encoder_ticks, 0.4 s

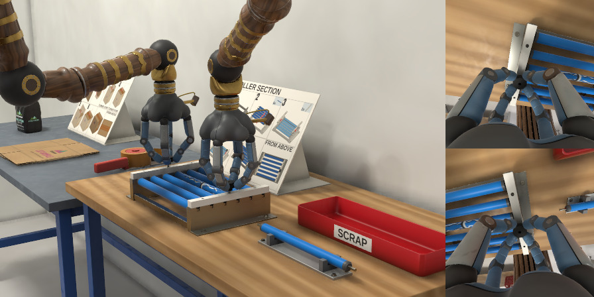R joints 17 70 -122 85 69 -58 -134, 592 1 104, 1 0 -100, -83 -56 0, 26, tips 0 -23 178, 23 0 177, 0 23 177, -23 0 177. L joints 1 7 9 93 -1 -100 138, 592 315 105, 0 0 -100, 84 -54 0, 25, tips 0 22 178, 22 -1 177, 0 -23 177, -23 -1 177. Torso joints 667. Base. Camera -309 -1430 582, 51 83 -23, 85 -53 -2
2240,2844,656,3011,2832,1389,520,26,0,-23,178,23,0,177,0,23,177,-23,0,177,2056,2131,2146,3107,2038,911,3616,25,0,22,178,22,-1,177,0,-23,177,-23,-1,177,667,0,0,2048

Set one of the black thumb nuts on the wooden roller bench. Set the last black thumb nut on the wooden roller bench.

2224,2867,632,3009,2863,1413,281,11,0,-14,173,12,0,171,-2,12,172,-11,-2,172,2039,2131,2165,3110,2035,909,3863,11,0,13,173,9,-2,171,0,-14,173,-11,2,171,668,0,0,2048
